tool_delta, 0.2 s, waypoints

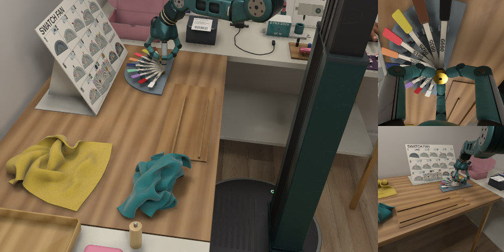R -43 709 1318, 0 100 0, 90 0 -43, 23, tips 0 -21 136, 16 10 137, -17 10 136. Base. Camera 766, 4 60 80, 100 -7 0

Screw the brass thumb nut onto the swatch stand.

R499498500500500474505t500497500i502502500m498501499 B500500501
